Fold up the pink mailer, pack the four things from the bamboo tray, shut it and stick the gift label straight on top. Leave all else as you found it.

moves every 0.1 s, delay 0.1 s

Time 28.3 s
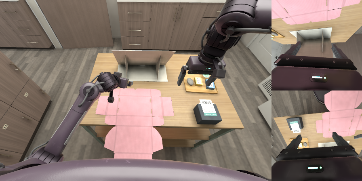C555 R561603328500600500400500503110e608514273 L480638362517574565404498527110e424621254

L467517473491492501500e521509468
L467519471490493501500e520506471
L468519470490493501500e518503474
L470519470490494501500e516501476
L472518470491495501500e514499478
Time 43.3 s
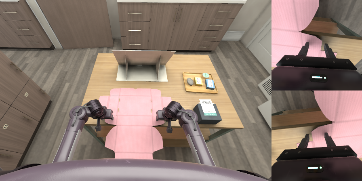C555 R543689323493599515400493502054e565626230 L455689325508599515400508503054e433626234

R490501500 L510500499
R490496498 L511496498
R493489498500500501500 L508489498
R491484499500500502500 L510483498500500498500
R487481499501500503500 L513480499500500497500
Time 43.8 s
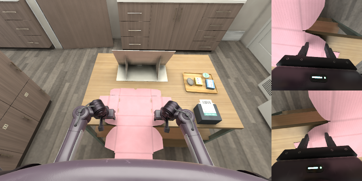C555 R539687323493599515400493503055e565626230 L459687325508599515400508502055e433626234

R484480499501499504500 L516480499500501496500
R482481499500499505500 L518482499500501495500
R480485500500500506500 L520485499500500494500
R477489500500500508500 L523489499500500492500
R473493499500500509500 L527494498500500491500e523497504
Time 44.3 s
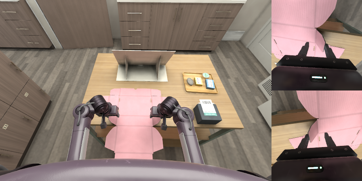C555 R530677323485598516401485503054e553626229 L467677325516598515401516502054e449626234

R471498499500500510500e481497504 L529498498500500490500e514498506
R471504500501500511500e489498506 L528503498500500489500e506499506
R474508500501500511500e495499505 L526508498500500489500
R479512500500500509500 L522512499500500491500
R484514500500500508500 L516515499500500492500
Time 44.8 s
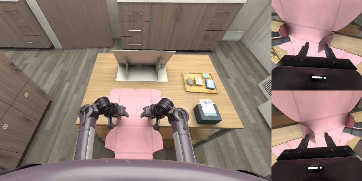C555 R515679323467593517406466502054e545625230 L482679324534593515406534502054e455626235

R490514499500500506500 L510514498500500494500
R495511499500500503500 L505511498500500497500
R498504499501500500500 L501504499500500501500
R499493499501500497500 L495492499500500509500
R501482499500500493500 L487485500501500515500
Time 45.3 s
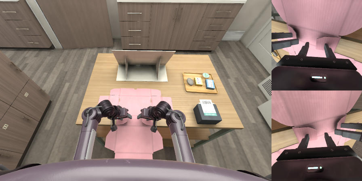C555 R511684323462591517408461502054e546626230 L486684324538591514408538502054e452626234

R504472499499500489500 L478488500501500517500
R508468499499500487500 L470495500501500518476
R511468499500500487500 L464504502504500519500
R512474499500500489500 L467509502505500516500
R507487499500500494500 L481506500504500508500
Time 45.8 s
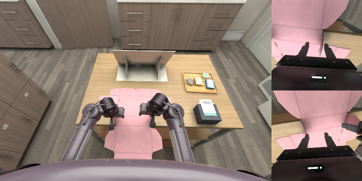C555 R515668323482597517402481503054e546626231 L471682325505598519400505503054e436626236

R502496499500500498500e504501498
Re506501494 L502499499500500500500
hold
R501500499e504500497
Re505500497
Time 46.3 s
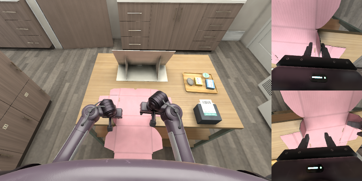C555 R516666323485598516401484503054e547626230 L468682325501598521400501503030e428625237

R503495498 L500500499500500500470
R511484494500500499500e500500494 L501500499
R521480489501500498500 L502501499
R532489485501500498500
R539498482501501497500
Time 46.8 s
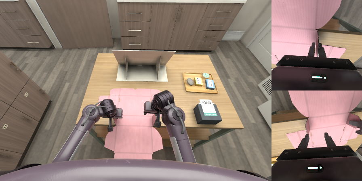C555 R523661320487598517401486502054e549626226 L469683325501598521400501503005e428625237

R540501481501501497500
R540502482501500497500
R540502482501500497500
R533501484501500497500 L500499499
R517500491
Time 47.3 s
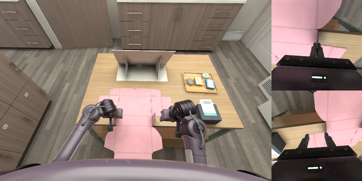C555 R545661311492598519400491503054e547623213 L469683325501598521400501503002e428625237

R505500497
hold
hold
L493497492500494501500
R500499499 L484495483500486501500
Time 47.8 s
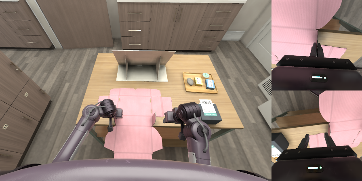C555 R547662309493598519400492503054e547622210 L468683325501598521400501502002e428625237

L475497473500479500500
L469499466500475500500
L467499463500473500500
L468500463500472500500
L473500465500470500500
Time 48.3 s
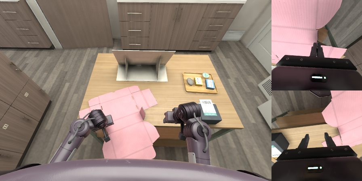C555 R548661310493598519400492503054e547622211 L453682309492598519409501458002e421621221

L478500469500468501500
L486499478500468501500
L494499489500469500500
L504500500500469500500
L514500511500468500500
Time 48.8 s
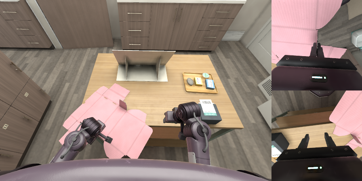C555 R548661310493598519400492503054e547622211 L445682298482598511450501413002e416616211

L523499523500469500500
L529499532500472500500
L529499537500476500500
L526499539500480500500
L520498533501487500500
